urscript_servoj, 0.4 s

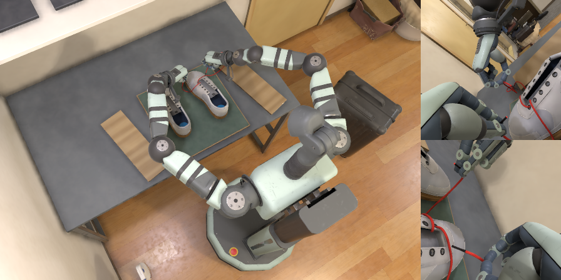R joints 101 27 71 79 32 6 -71, 655 -57 877, 19 10 -98, 80 56 21, 0, tips 15 34 91, 16 44 92, 6 38 53, -9 36 47. L joints 96 29 83 60 40 -35 -108, 635 74 910, 8 -28 -96, -35 89 -28, 0, tips 11 -35 106, 14 -45 106, 5 -38 54, -8 -36 48. Torso joints 640. Base. Camera -35 455 2260, 26 -23 -94, -52 -85 6
servoj([1.7689, 0.4669, 1.2419, 1.3796, 0.5586, 0.0969, -1.2334]) # right
rq_move(255) # right
set_thumb([0.015, 0.034, 0.091]) # right
set_index([0.016, 0.044, 0.092]) # right
set_middle([0.006, 0.038, 0.053]) # right
set_ring([-0.009, 0.036, 0.047]) # right
servoj([1.6829, 0.5000, 1.4496, 1.0549, 0.6904, -0.6087, -1.8818]) # left
rq_move(255) # left
set_thumb([0.011, -0.035, 0.106]) # left
set_index([0.014, -0.045, 0.106]) # left
set_middle([0.005, -0.038, 0.054]) # left
set_ring([-0.008, -0.036, 0.048]) # left
set_torso([0.640])
set_base([0.000, 0.000, 0.0000])

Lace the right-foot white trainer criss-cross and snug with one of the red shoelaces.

servoj([1.7697, 0.4452, 1.2137, 1.3933, 0.5537, 0.1597, -1.2523]) # right
rq_move(254) # right
set_thumb([0.016, 0.042, 0.086]) # right
set_index([0.018, 0.037, 0.088]) # right
set_middle([0.006, 0.037, 0.053]) # right
set_ring([-0.008, 0.036, 0.047]) # right
set_thumb([0.013, -0.047, 0.102]) # left
set_index([0.015, -0.034, 0.103]) # left
